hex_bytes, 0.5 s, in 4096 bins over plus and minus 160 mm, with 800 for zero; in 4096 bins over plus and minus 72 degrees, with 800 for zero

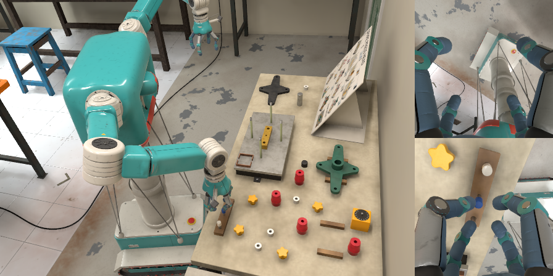R -75 901 717, -1 100 0, -66 0 75, 31, tips 0 -22 123, 23 0 123, 0 23 123, -23 0 123. L -110 770 1495, -1 100 0, 94 1 -33, 95, tips 0 54 123, 54 0 123, 0 -54 123, -54 0 123. Base. Camera 983, -8 66 75, 99 13 0

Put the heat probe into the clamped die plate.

78D7EC9A5800800800E0D8008658017B48008008007B480084C8008008008008008008008003EB800800800800800800800800800800800800800800800
